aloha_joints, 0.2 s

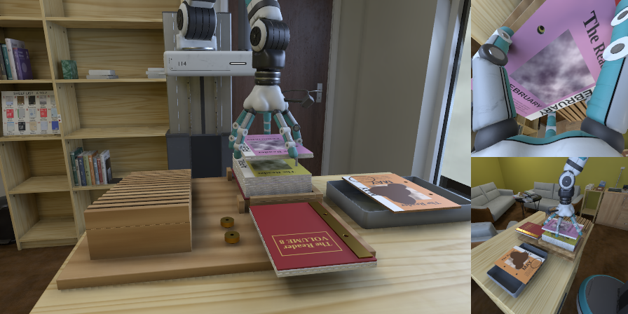R joints -20 40 113 -3 28 111, 503 158 130, -1 -3 -100, 4 -100 3, 152, tips 0 -88 146, 112 -36 129, 42 69 149, -43 70 148, -112 -36 130. Torso joints 866. Base. Camera 1215 17 303, -96 10 -26, 10 99 -1
[-0.356, 0.704, 1.977, -0.060, 0.481, 1.942, 0.96, 0.000, -0.088, 0.146, 0.112, -0.036, 0.129, 0.042, 0.069, 0.149, -0.043, 0.070, 0.148, -0.112, -0.036, 0.130, 0.866, 0.000, 0.000, 0.000]

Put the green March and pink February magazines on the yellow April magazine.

[-0.356, 0.711, 1.974, -0.059, 0.476, 1.942, 0.87, 0.000, -0.036, 0.149, 0.107, -0.034, 0.134, 0.030, 0.027, 0.152, -0.029, 0.026, 0.151, -0.107, -0.035, 0.134, 0.867, 0.000, 0.000, 0.000]
